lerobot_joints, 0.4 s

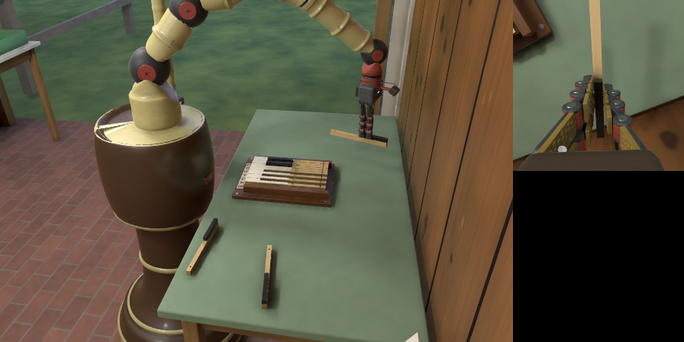R joints -23 39 23 68 0 50 -143, 689 281 943, 2 0 -100, 24 97 0, 10. Torso joints 277. Base. Camera 832 -1145 1640, -31 80 -52, 94 35 -3
{"j1.pos": -23.2, "j2.pos": 38.8, "j3.pos": 22.6, "j4.pos": 67.6, "j5.pos": -0.5, "j6.pos": 49.8, "j7.pos": -142.9, "grip.pos": 8, "t1.pos": 277.4, "forward.pos": 0.0, "left.pos": 0.0, "turn_left.pos": 0.0}

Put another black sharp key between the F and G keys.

{"j1.pos": -21.6, "j2.pos": 30.3, "j3.pos": 27.1, "j4.pos": 77.5, "j5.pos": -1.9, "j6.pos": 44.6, "j7.pos": -109.9, "grip.pos": 0, "t1.pos": 277.4, "forward.pos": 0.0, "left.pos": 0.0, "turn_left.pos": 0.0}
